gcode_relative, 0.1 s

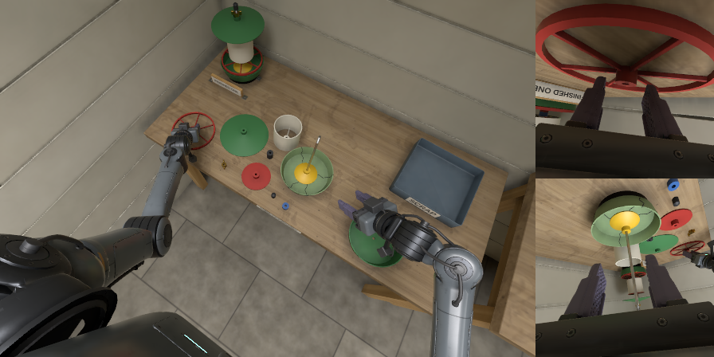R 500 -67 234, 35 61 -71, -87 50 0, 50. L 514 606 33, 61 46 -64, -60 80 0, 46. Base. Camera 208 30 907, 31 20 -93, 54 -84 0

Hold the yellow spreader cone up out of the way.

T2 G91 G1 X-5.7 Y-14.1 Z8.2 A-0.1 B0.2 C-0.8 S45.9
